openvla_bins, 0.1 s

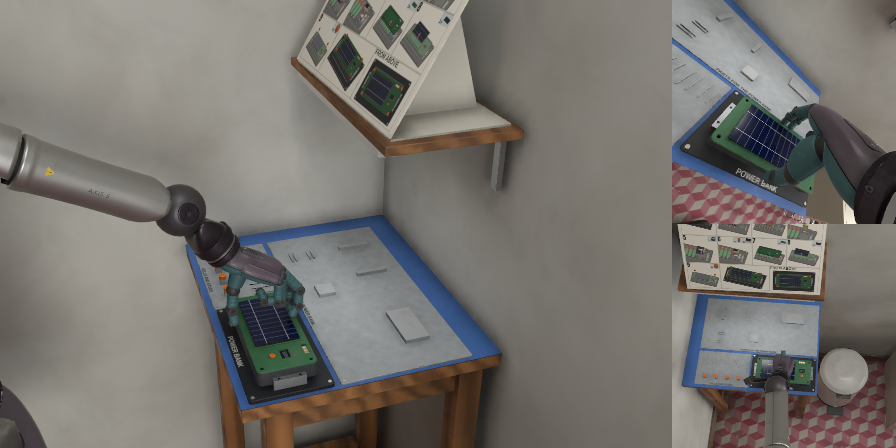R -118 145 1249, 3 91 41, 95 -16 28, 80, tips 15 -1 124, 24 94 125, 6 94 125, -10 41 66, -21 39 59. Base. Camera 771, 0 -89 -47

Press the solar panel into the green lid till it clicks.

121 129 128 131 126 130 214 128 128 128 128 128 128 128 128 128 128 128 128 128 128 128 128 128 128
